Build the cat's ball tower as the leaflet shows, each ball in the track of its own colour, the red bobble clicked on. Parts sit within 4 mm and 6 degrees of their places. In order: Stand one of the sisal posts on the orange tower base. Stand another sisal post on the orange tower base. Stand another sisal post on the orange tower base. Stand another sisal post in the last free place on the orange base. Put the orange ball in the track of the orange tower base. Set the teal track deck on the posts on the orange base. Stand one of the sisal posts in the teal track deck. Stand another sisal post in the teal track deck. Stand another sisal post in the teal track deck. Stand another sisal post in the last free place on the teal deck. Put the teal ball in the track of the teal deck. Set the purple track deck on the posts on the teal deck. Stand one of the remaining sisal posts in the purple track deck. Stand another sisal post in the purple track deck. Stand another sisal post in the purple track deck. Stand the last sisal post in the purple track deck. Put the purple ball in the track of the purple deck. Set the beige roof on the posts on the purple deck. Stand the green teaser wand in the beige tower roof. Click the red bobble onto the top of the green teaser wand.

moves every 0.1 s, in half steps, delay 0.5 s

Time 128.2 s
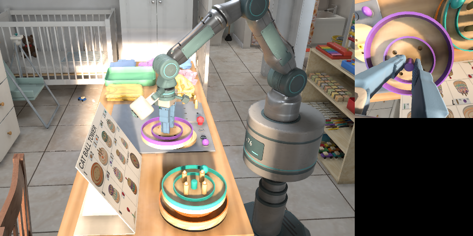C528 R488657522500600500461500408021e562546560

R545490396
R545496398
R542506406497500500500
R534520426
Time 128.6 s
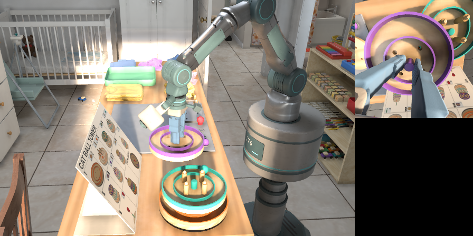C528 R497655501500600500461500408021e566547550

R523530450
R511530476
R505520494
R502508501
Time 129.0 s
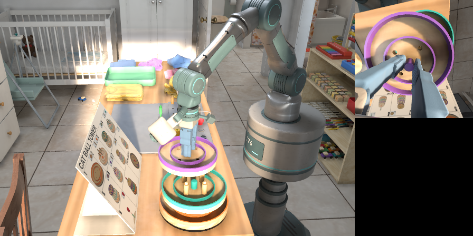C528 R506655479500600500461500408021e568551540

R502500504
hold
hold
hold
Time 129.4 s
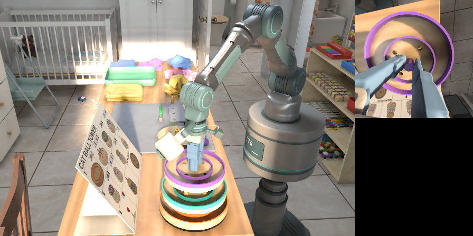C528 R509661472500600499461499408021e568555535

R502498501
R502504501500498500500
R503508502
R502508504
R502506504
R500506503
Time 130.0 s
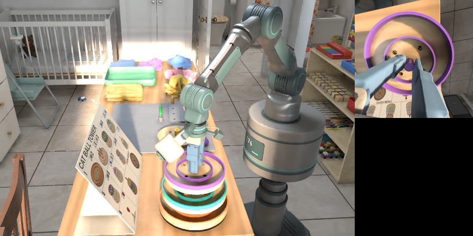C528 R509662472500600499461499408021e568555535

R502504501
R502500501
hold
hold
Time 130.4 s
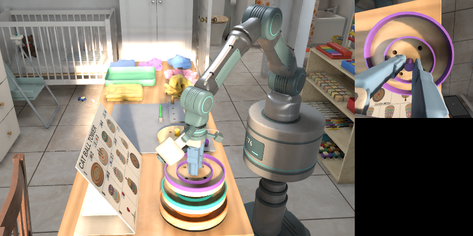C528 R509664472500600499462499408021e567556534

R500500503500500500510
hold
hold
hold
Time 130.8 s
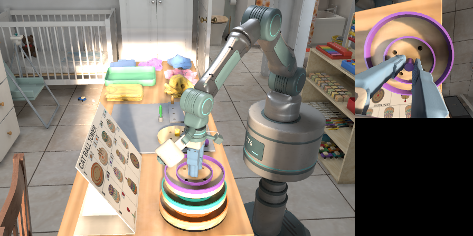C528 R509665472500600499462499408021e567557534

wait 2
R502490501
R500476500
R500452500
R501426506500502500500
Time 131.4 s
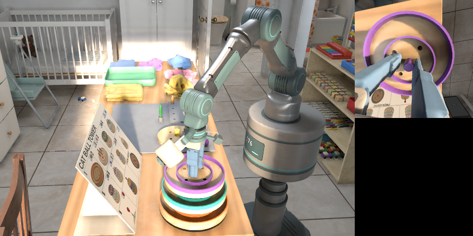C528 R509665472500600499462499408031e567557534

R502420530500504500500
R505436569500512500500
R508464604500518500500
R509488620500520500500
R509504620501518498500
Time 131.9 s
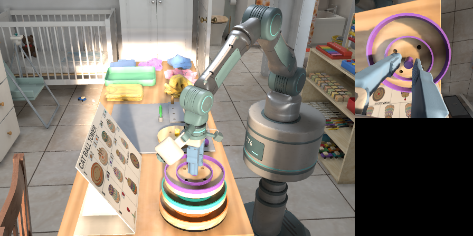C528 R509660472500600499462499408031e568554536

R509512620501518498500
R509514620503520500500
R510514621502520501500
R510514621502518501500
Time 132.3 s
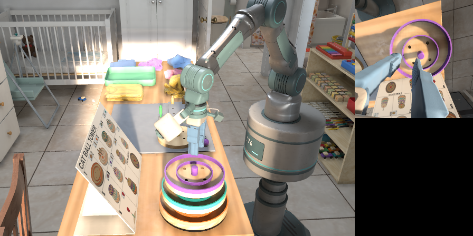C528 R510649486500600498453498412031e574544548

R510514621501518498500
R510514621501520498500
R509514620503520500500
R509514620503518500500
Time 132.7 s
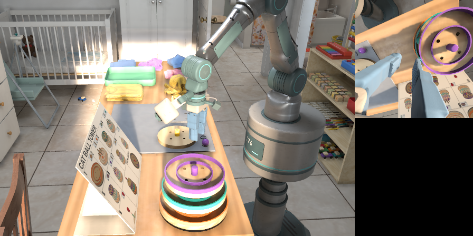C528 R512652510500600499442499419031e578537560

R509514620503518500500
R509514620502520501500
R509516620502520501500
R509514620503520500500
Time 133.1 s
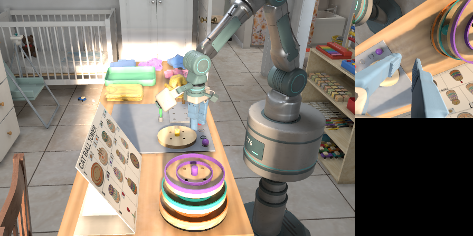C528 R513655534500600498431499428031e582533571

R509516620503518500500
R509514620503518500500
R509514620503520500500
R509514620503520500500
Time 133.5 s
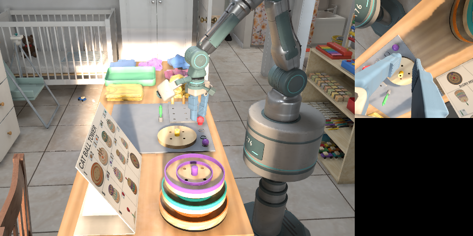C528 R515659559500600498422498438031e584531580

R509516620503518500500
R509516620504518501500
R509516620504520501500
R507514619503520500500
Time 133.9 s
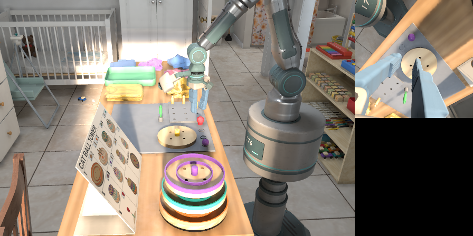C528 R517662583500600498414499449031e584531587

R507514619503518500500
R509516620503518500500
R509518620503520500500
R508520617503520500500
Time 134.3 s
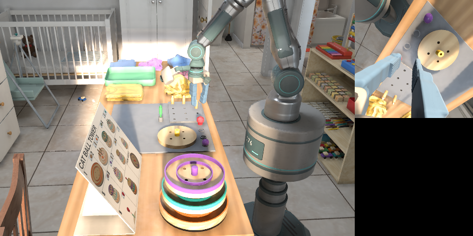C528 R519666607500600499408499461031e582532596

R506528613503518500500
R507536599504516501500
R506544578503512502500
R504544548502506501500
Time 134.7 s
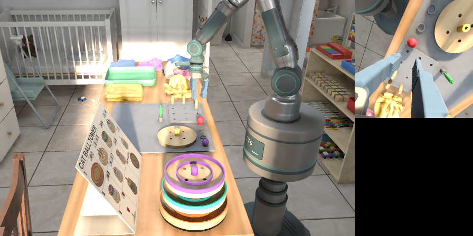C528 R521669631500600499404499474031e578535606

R502536524
R501522508
R502508501
hold
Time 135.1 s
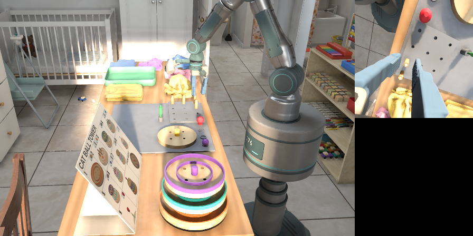C528 R522676653499600499401499486031e573541618

R501498498
hold
R501500498
R501508498500502500500
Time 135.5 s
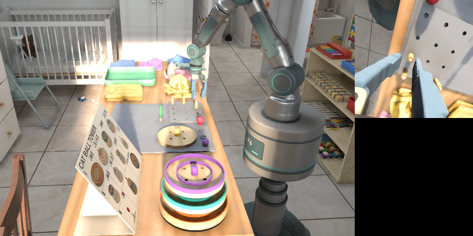C528 R523683658499600499401499488031e570544622

R501520498
R501534498
R501540498502500501494
R504532498
R507522498
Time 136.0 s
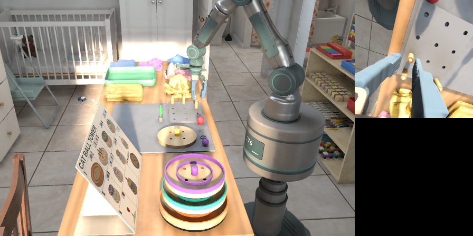C528 R522683657499600500401499488031e569544622

R506510499500500500500
R506504499500500500487
hold
R503498500
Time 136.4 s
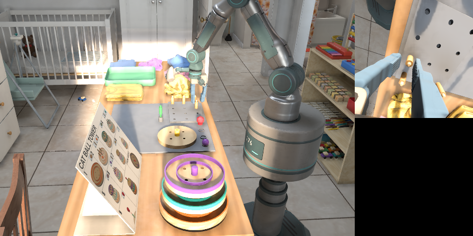C528 R522690657499600500401499489029e565548625

hold
hold
hold
R501492498
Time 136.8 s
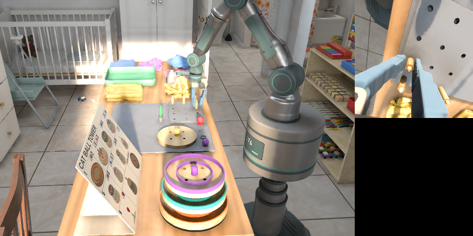C528 R523693657499600500401499489017e564549626

R501478498
R501460488
R500444467500502500500
R495440441500506500500
R493446414500506500500
R491458397500506500500
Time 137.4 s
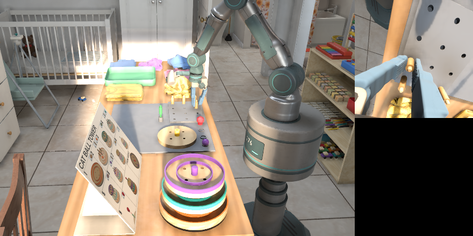C528 R523692657499600500401499489016e565548625

R491466390498506499500
R490472389498508499500
R488476387497508500500
R489478386499508502500
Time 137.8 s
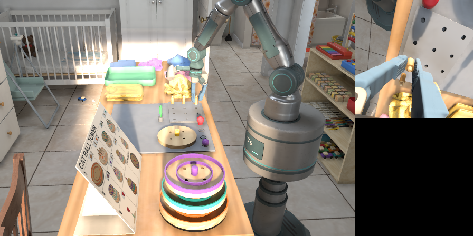C528 R522682649499600501400499491016e570541615

R489476386499508502500
R490476384497508500500
R489476386497506500500
R489476386497506500500
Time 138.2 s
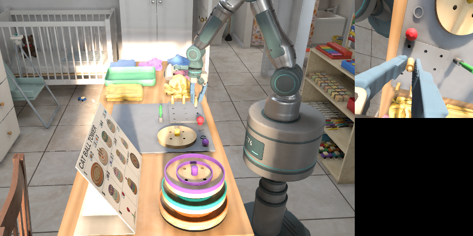C528 R519676627500600501400500496016e574536603

R489476386497508500500
R488478385497508500500
R488478385499508502500
R489478386499508502500
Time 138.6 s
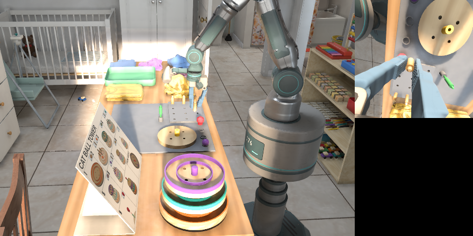C528 R517672607500600501400499501016e576534595

R489476386497508500500
R489476386498508499500
R486476386498508499500
R486478386497506500500
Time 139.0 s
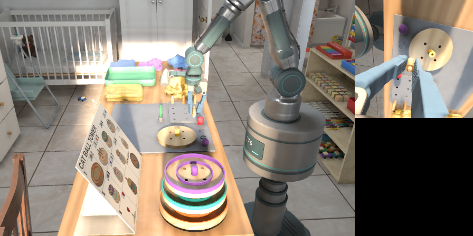C528 R514667584500600501400499506016e578533586

R488478385497506500500
R488478385497508500500
R488478385499508502500
R488478387499508502500
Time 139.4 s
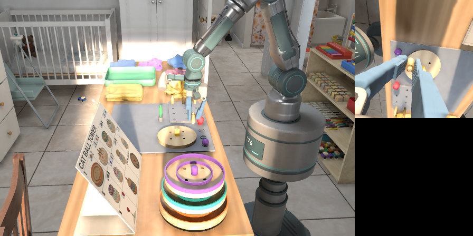C528 R511662558500600502401499512016e578534575

R488478387497508500500
R488478387497508500500
R488478387497506500500
R490476389499506502500
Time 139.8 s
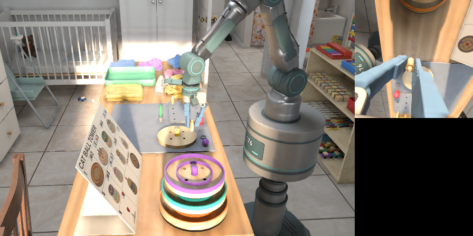C528 R509658535500600501401500517016e576537566

R488476390497508500500
R488478390498508499500
R487482389498508499500
R488490390499506502500
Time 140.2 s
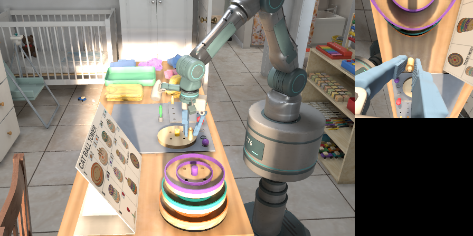C528 R506654512500600501403499522016e573541556

R490502394499506502500
R493520411499506502500
R494540445
R498548476
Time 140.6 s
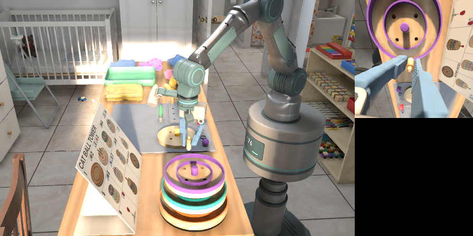C528 R503650489500600501404500527016e568549544

R500538497
R502522504
hold
hold
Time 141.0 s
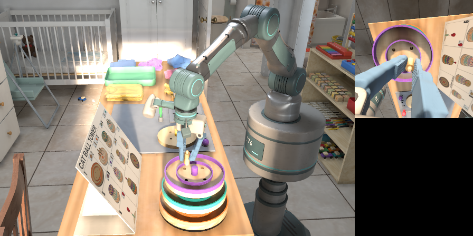C528 R501652469500600502405499531016e564560532

hold
R500498503
R500502503
R502506504497498500500
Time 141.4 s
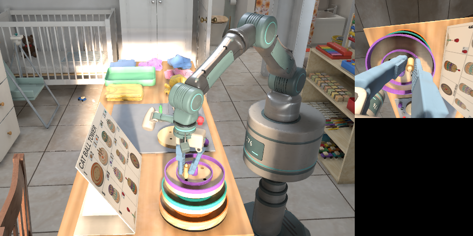C528 R501659467499600501405499532016e563562531

R503508502
R502508504
R500508503
R500508503
hold
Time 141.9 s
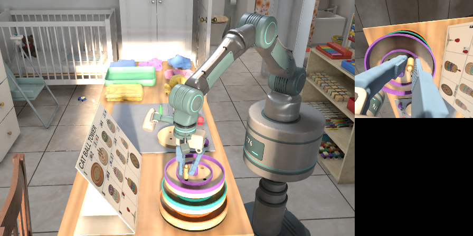C528 R501660467499600501405499531016e563562531

hold
R500500503500500500511
hold
hold
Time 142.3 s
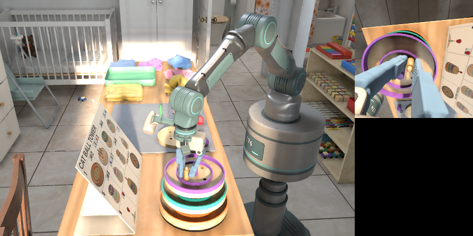C528 R501662467499600500405500531016e563562531

hold
R503490502
R500476503
R497456510
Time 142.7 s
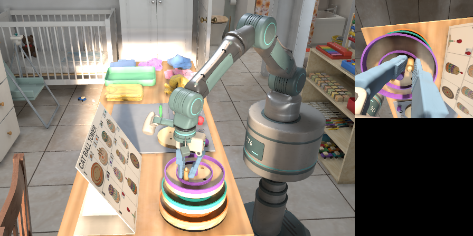C528 R501663467500600500405500531024e562563531

R495436524500498500500
R496434548500494500503
R498452582500488500500
R497478609501484498500
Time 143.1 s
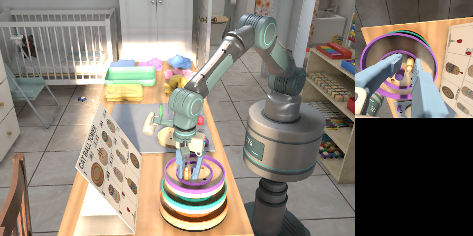C528 R501661467499600500405500531027e563562531

R495496622501482498500
R495506622500482500500
R498512622500482500500
R498512622503482500500
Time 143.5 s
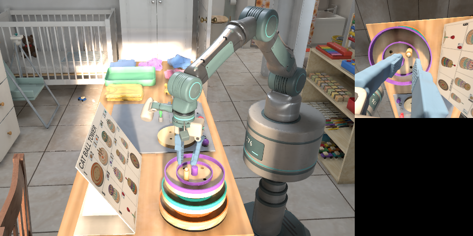C528 R500651473499600499404499528029e564557535

R496512620503482500500
R494512619500482500500
R495512622500484500500
R495512622503484500500
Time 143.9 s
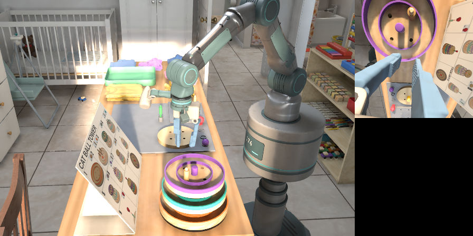C528 R499651500499600499401500514030e568546551

R496512620503482500500
R497512619500482500500
R497512619500482500500
R496512620503484500500
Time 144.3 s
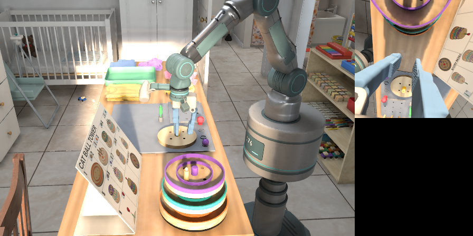C528 R497654524499600499400499502030e570541563

R497514619503484500500
R497514619503482500500
R496512618502482501500
R496512618502482501500
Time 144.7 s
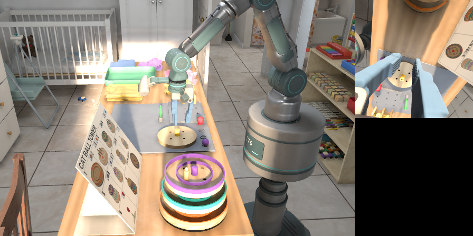C528 R497657549499600499401499489030e570538573

R496512618500484500500
R497514619501484498500
R496514620503482500500
R496514618503482500500
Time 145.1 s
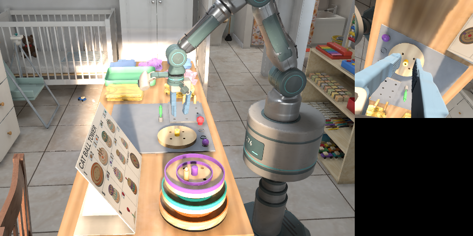C528 R496660570500600500402500478030e570537579

R496512618502482501500
R496512618502482501500
R496514618502484501500
R494512616503484500500
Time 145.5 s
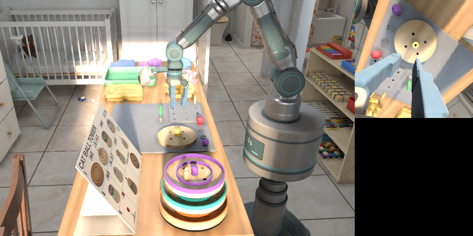C528 R495663594500600499406500467030e568538589

R496514618503482500500
R496514618503482500500
R497514616502484501500
R495518615502484501500
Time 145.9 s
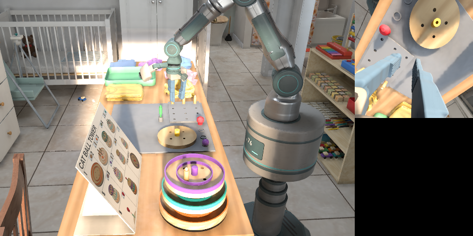C528 R494667621499600499412499453030e564541602

R495524612502482501500
R496534600501484498500
R499542577501490498500
R499544550502494501500
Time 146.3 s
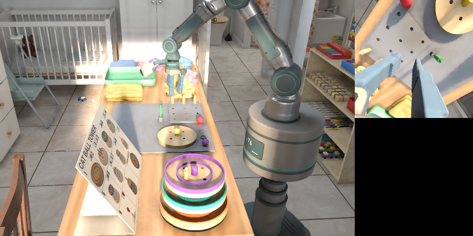C528 R493670646500600499418499443030e560547614

R500536523
R502522507
R503508500
hold
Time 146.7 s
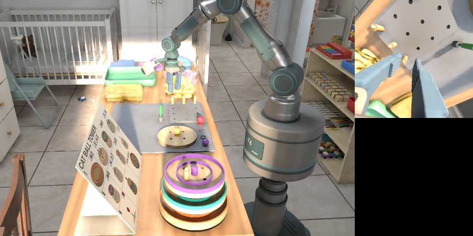C528 R492677666500600499424500435030e555555626

hold
hold
R501502498
R501512498
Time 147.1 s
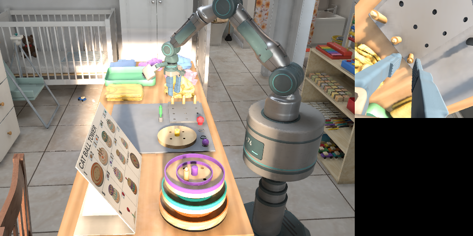C528 R491683669499600500425499434030e553559628

R501526498
R501534498
R501536498500498500495
R503526500
R504516501
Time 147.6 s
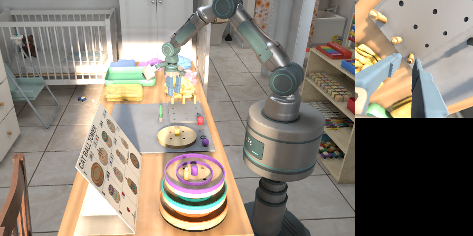C528 R492684669499600500425500434030e553559629

R506506502
R506502499500500500486
hold
hold
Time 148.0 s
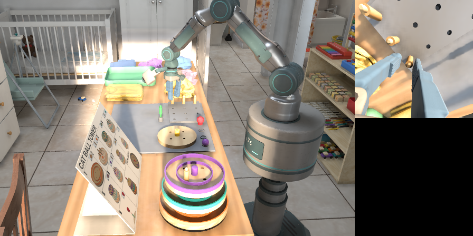C528 R491691669500600500426500433030e550563630

hold
hold
hold
R503492500
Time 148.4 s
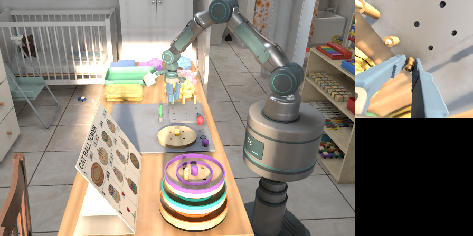C528 R492693670500600500426500433016e549564631

R503478500
R503460490
R506444469
R509440442
R512446416
R513456397
